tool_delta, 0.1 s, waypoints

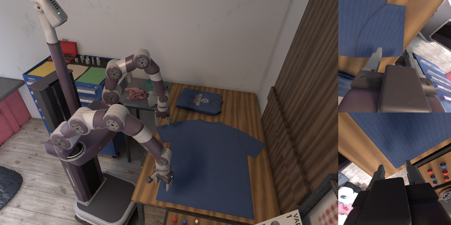R 0 984 614, 0 100 0, 81 0 -59, 60. L -15 984 1081, -1 100 0, -99 -1 -16, 68. Base. Camera 1865, 2 64 77, 100 -3 0

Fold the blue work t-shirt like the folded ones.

R492506510500500482496 L490498510501499514500
